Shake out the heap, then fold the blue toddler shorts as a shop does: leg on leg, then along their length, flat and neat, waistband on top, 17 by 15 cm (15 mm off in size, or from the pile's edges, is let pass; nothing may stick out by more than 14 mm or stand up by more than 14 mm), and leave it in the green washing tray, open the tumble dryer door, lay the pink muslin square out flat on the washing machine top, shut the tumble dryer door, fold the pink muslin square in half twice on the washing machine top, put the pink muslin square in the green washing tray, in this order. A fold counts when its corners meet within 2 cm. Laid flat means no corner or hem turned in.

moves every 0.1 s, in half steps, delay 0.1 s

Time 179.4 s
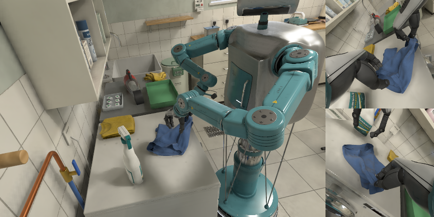C532 R517655472494600499402494483000t513541625i522550626m506553625e515592542 L499643432500600500564500423045t516483624i521423625m504423625e557589356

R490474487500494498500 L499504494
R488466484500490498500 L499506494498498500500
R483456480502488498500 L499508492
R483452478502488498500e491458495 L499510492
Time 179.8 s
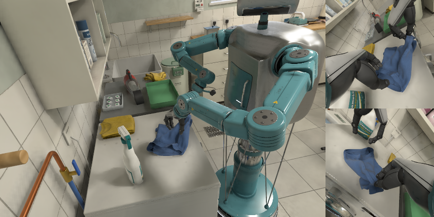C532 R514649468496600499403496477000t513541625i522550626m506553625e514587542 L499644431500600500565499424045t516483624i521423625m504423625e558590355

R482448474501486496500e491454495 L499510490500498500500
R480448474501486496500e494458499 L501510490
R481448476500486498500e496462501 L501508490
R481450476500486498500 L499508490500498502500
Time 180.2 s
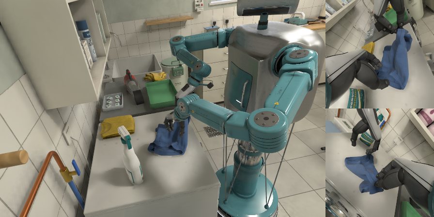C532 R510638463498600499406498467000t513541625i522550626m506553625e513578541 L499646429500600500565500424045t516483624i521423625m504423625e559590354

R483454478500488498500 L499508490
R485460482502490498500 L499508492500498500500
R490470485500492498500 L499506494
R492480489500494498500
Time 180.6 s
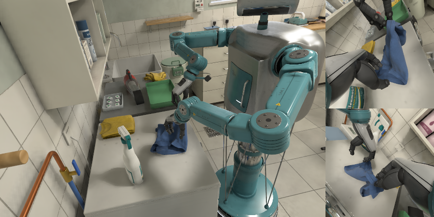C532 R507630459500600500408500460000t513541625i522550626m506553625e512573540 L499648427500600500566500425045t516483624i521423625m504423625e560591354

R495490495
R498496498
hold
L500500500
hold
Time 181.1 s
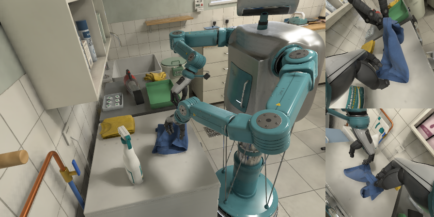C532 R507628459500600500409500459000t513541625i522550626m506553625e512572540 L499648427500600500566500425045t516483624i521423625m504423625e560591354

hold
L498502500502496498500m500499500
L498506500505494495500
L498508500511490492500
L498510498515486492500
L496512499517482490500
